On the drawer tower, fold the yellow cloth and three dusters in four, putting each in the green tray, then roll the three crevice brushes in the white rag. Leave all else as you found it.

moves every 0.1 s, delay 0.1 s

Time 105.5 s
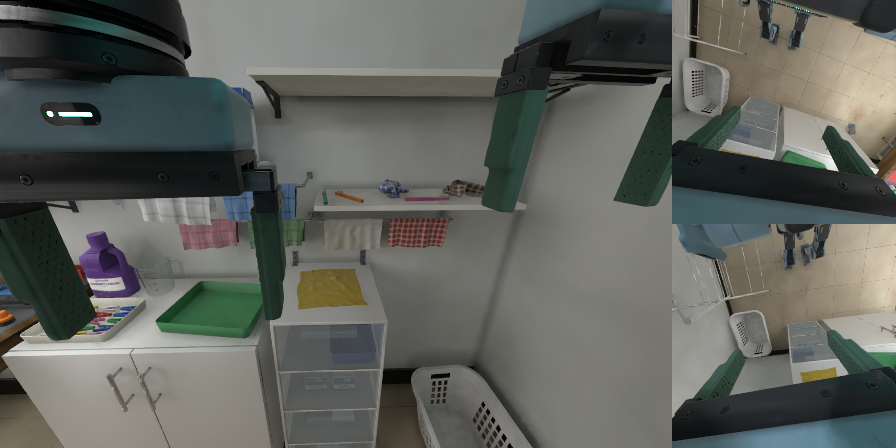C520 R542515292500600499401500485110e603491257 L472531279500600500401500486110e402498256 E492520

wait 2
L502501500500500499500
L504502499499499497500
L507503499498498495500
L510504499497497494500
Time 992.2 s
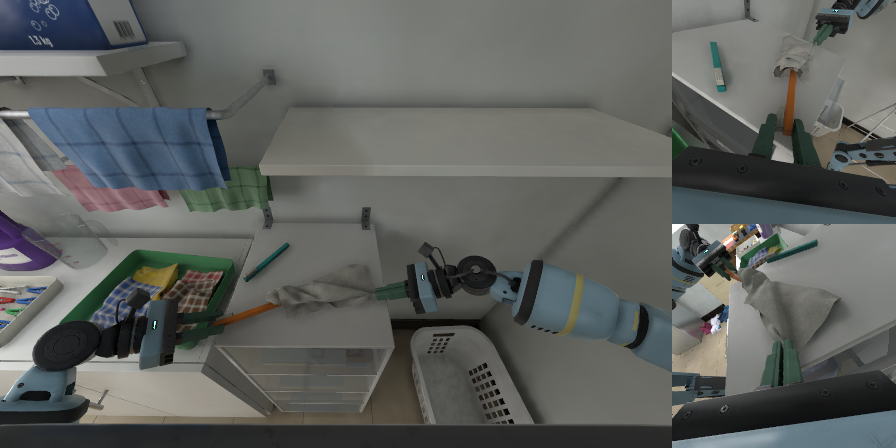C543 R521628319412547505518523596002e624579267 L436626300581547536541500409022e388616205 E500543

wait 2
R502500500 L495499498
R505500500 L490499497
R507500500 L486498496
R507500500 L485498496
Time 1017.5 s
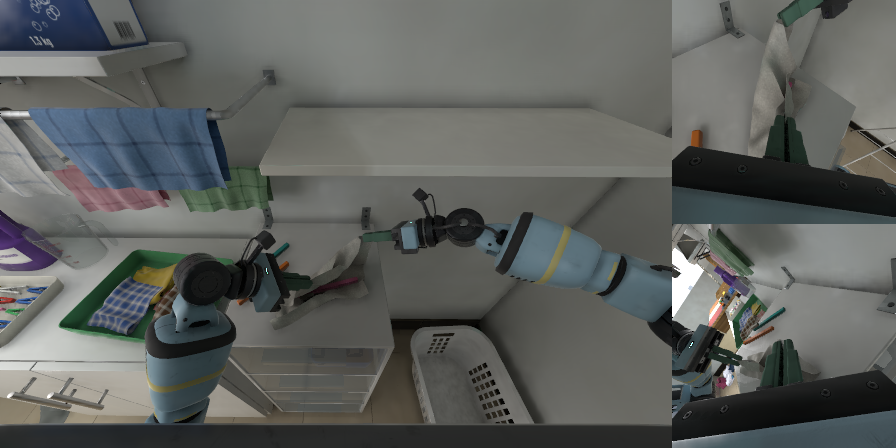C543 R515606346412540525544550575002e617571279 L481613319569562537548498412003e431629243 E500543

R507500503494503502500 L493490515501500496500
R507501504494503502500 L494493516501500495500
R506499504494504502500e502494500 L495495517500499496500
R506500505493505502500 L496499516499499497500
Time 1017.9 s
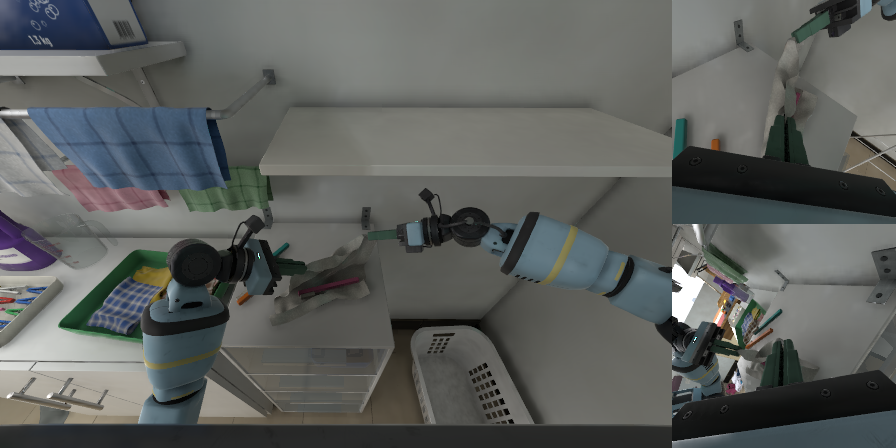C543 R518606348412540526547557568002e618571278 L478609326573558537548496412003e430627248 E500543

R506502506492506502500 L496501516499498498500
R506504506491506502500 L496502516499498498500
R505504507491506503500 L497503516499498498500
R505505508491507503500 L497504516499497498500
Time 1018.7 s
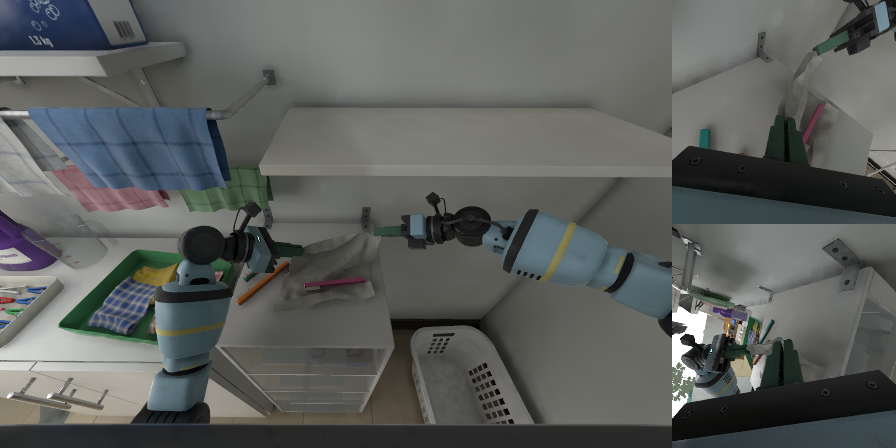C543 R522609353415541532552575541002e618569279 L475611340574554539552490415003e431624255 E500543

R502508509491507503500 L500506514498497498500
R502508509491507502500 L500507513497497499500
R501509509491507502500 L500507513497497500500
R501509510491507503500 L500508513497496500500
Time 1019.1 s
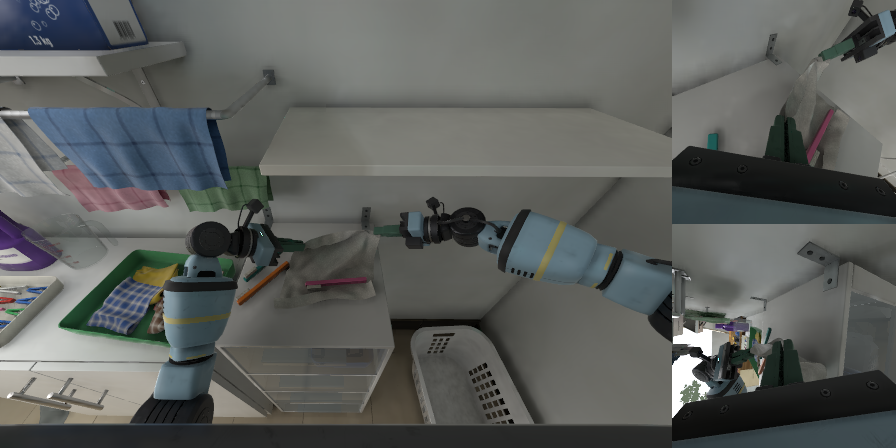C543 R523612358416543534552581526002e616569281 L475613346574553541555486418003e433623258 E500543

R501510511491507503500 L500510512497496500500
R501511511491506503500 L500510511497497499500
R500511510492506503500 L500509510497497499500
R501511509493506502500 L500509509497497500500
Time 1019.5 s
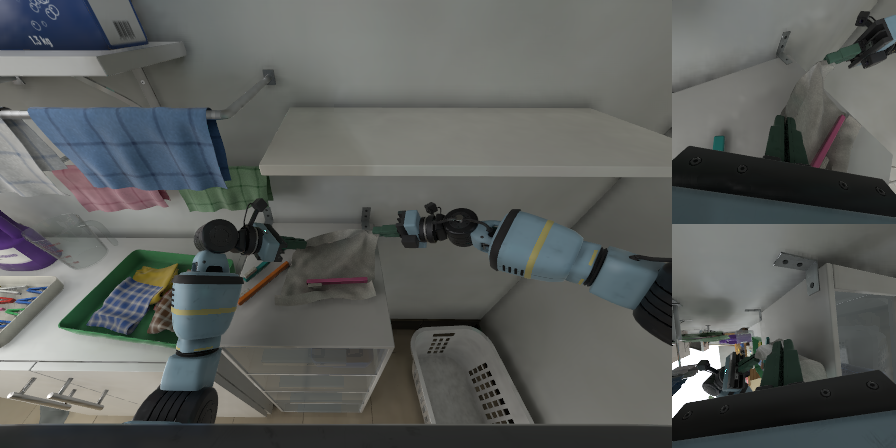C543 R523616362418544536550586509002e613570283 L475617351572555542559482421003e434622260 E500543

R501509508494505502500 L500508507498498500500
R500506506495504502500 L500505505498499500500
L500503503499499500500
hold
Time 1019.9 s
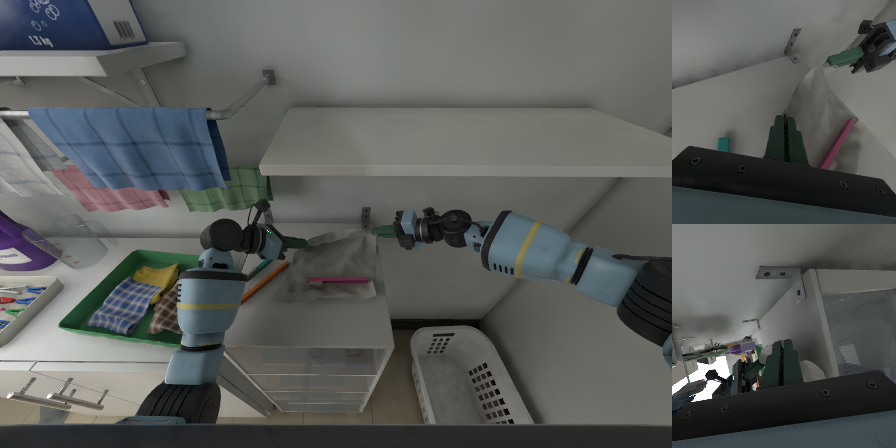C543 R523620365419545538548588497002e610571285 L475620354571556542561479424003e435621261 E500543

R500500500
hold
hold
R500503502 L500502503
R501505504500500500516 L499503505500500500522
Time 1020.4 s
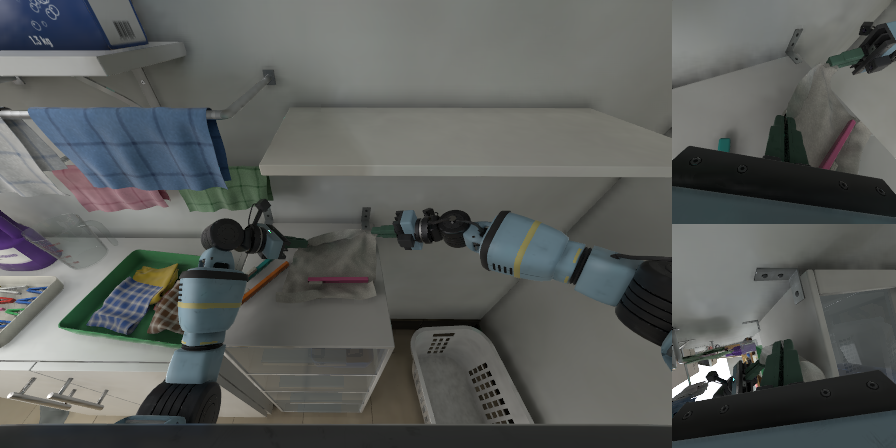C543 R523621366419545538547588497002e610571285 L475621354571556542562479424003e435621261 E500543

R504503503 L496502505
R508497501500500500516 L493499503501499501518
R514496498 L489495499501498502500
R519496496 L487492496502497503500
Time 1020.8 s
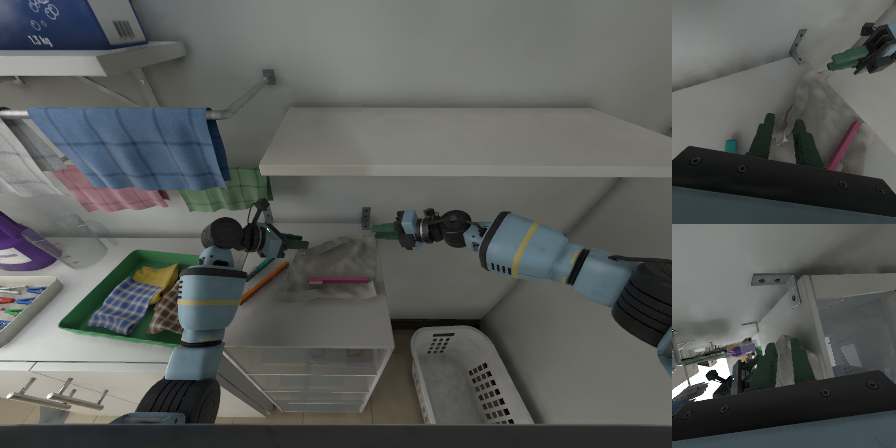C543 R525621367419545538548588496019e610572285 L473621356571556543562480424026e434621262 E500543

R522498496 L484491495502497504500
R520498495 L484493494502497504500
R517499494500497503500 L484496494500497505500
R515500492500495505500 L484500493499497506503
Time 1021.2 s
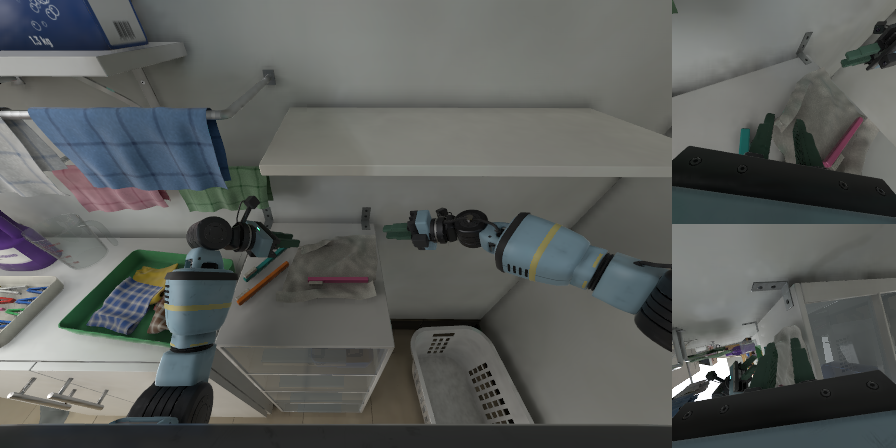C543 R533620365419545538548588496019e615572281 L467618354566559548566485427026e431622260 E500543

R514501490500494507500 L484500493499496507500
R512501487500493507500 L484500492499496508500
R511502484500493507500 L483500491499496508500
R510502483500493507500 L482501491498496507500
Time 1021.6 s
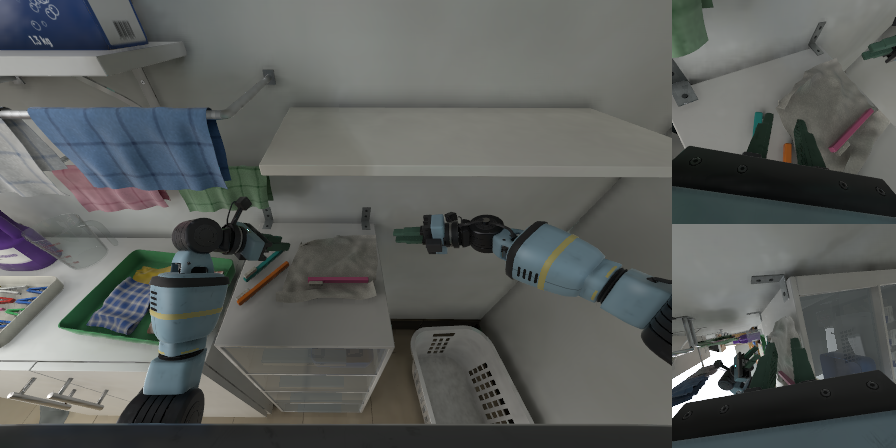C543 R539620361413538531540592500019e617577276 L460618351556566550572491431029e428622258 E500543

R508503481499493507500 L484502491498496507500
R507503482499494506500 L485501491498497507500
R505503485500495505500 L488501492499498505500
R503502489500497504500 L490501494499498504500
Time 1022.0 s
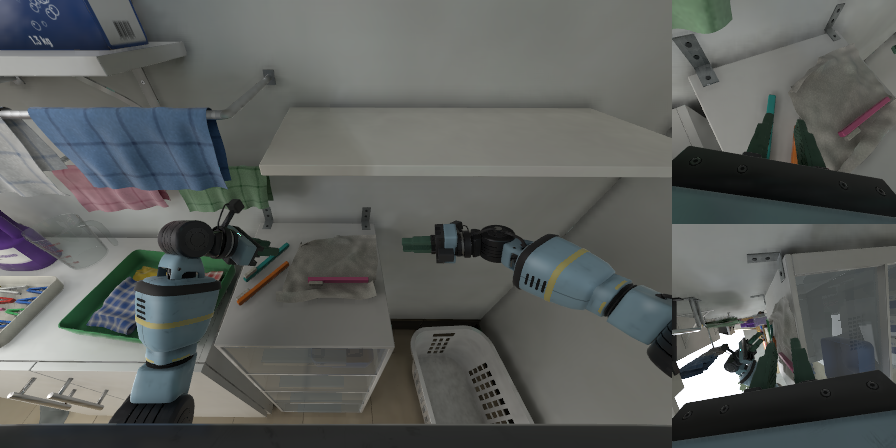C543 R543621353407529522531595503019e619581272 L453618347546572551576497435029e424623256 E500543

R501501493500498502500
L499500499
hold
L500500500
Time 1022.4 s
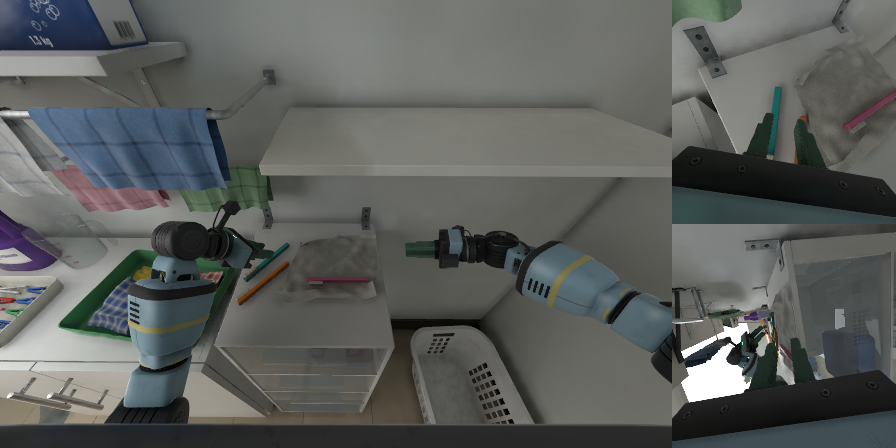C543 R544622350405526519527596504019e620582271 L450618345543574551577500436029e423623256 E500543

L500500499
R499502496 L499499495501502500500
R499503490499499501500 L498497490501504499500
R498504485499497503500 L496496484501507499500
R498505482499497503503 L496496481501509499500e487502490
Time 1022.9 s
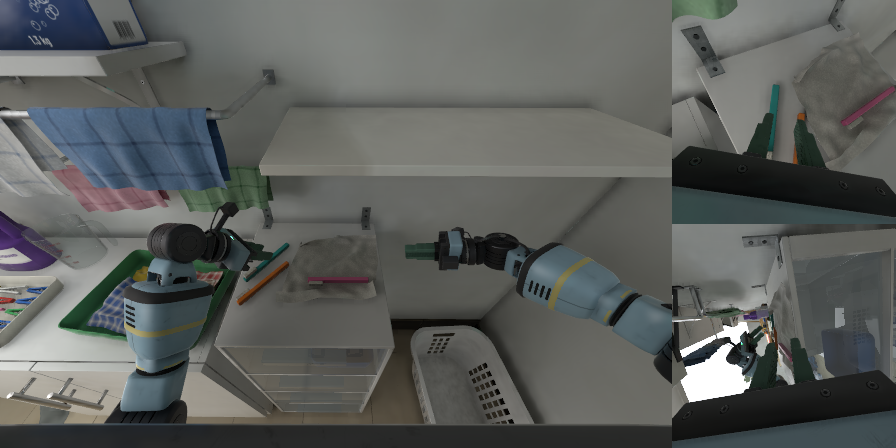C543 R544623348405525518526596503019e621582270 L450618343545574551575500434029e422624254 E500543

R497506479498497504500 L496497478501510499500
R496506479498497504500 L496497478502510498500
R495506479498496504500 L498498479502511498500
R495504481498496503500e502501495 L499499480501511498500
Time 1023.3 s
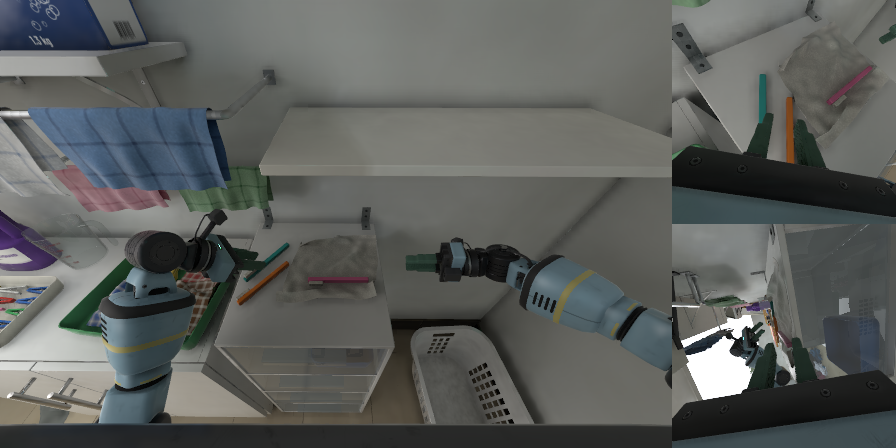C543 R543625340403521513521598502022e622584266 L448616334553572546565500424029e417625249 E500543

R494503483499497503500e503500496 L499500481501511498500
R493504484499497502500 L500501482501511498500
R493505483 L501503483501511498500
R492501485499498501500 L502503484501510497500e486499490
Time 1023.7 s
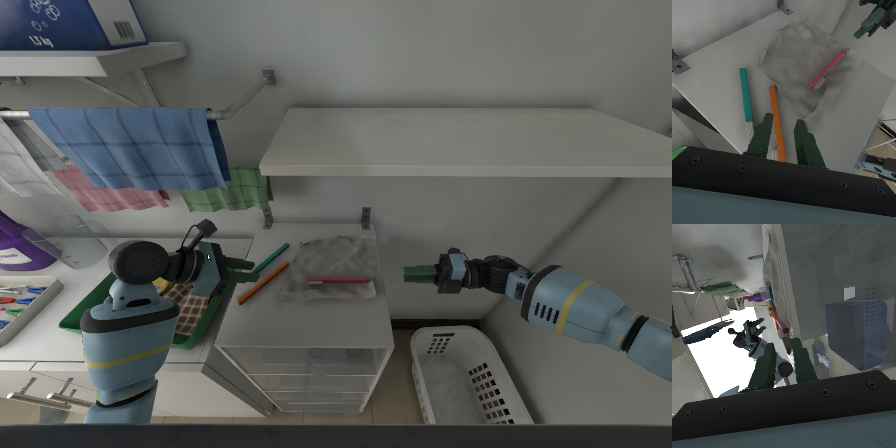C543 R540627332402517508517599501022e623585264 L448616325561569538552500415029e414626245 E500543

R491502485499498501500 L502505485501510497500e480497489
R490503486499498501500 L502506486501511497500e484497490
R490502488499498501500 L503506488501510498500
R490501490499498501500 L504507489501509498500
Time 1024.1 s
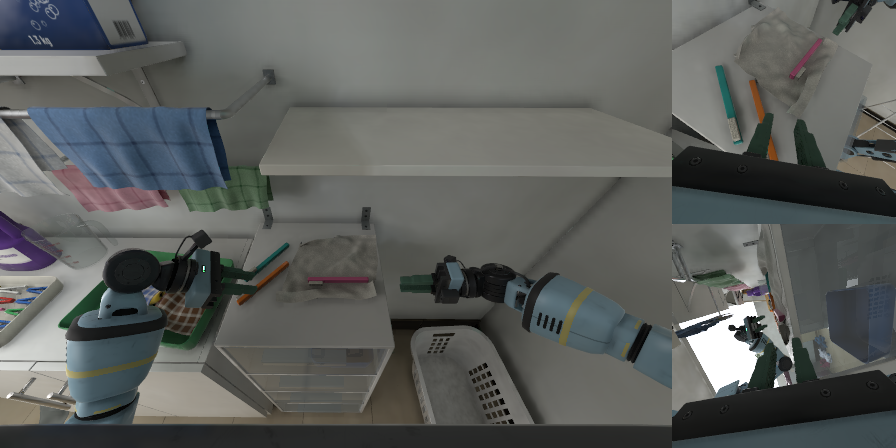C543 R537627325401516505516599500022e625586261 L449618319569566529538500408029e408625240 E500543

R492501493499498501500 L503507492500507498500
R494501495 L502505495500505499500e492498497
L501503497500503499500
hold
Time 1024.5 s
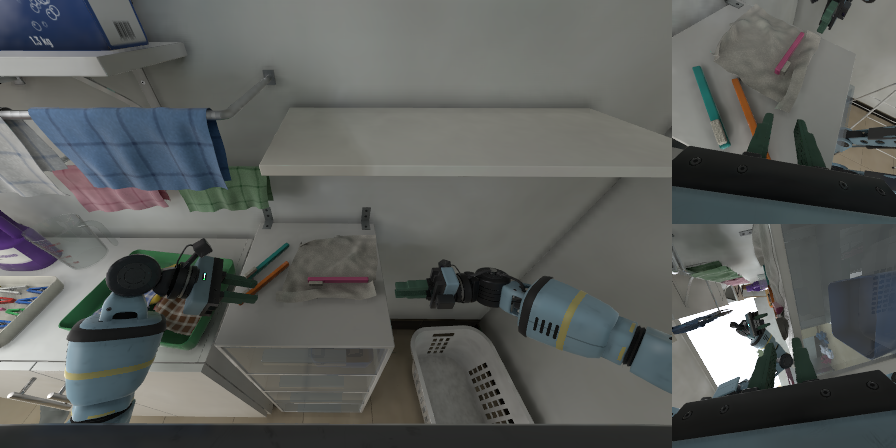C543 R533628322401514503514599499022e624587261 L451621315573564521528500404029e406625238 E500543

hold
hold
R500500500 L499497503500498501500
L498494506499495502500
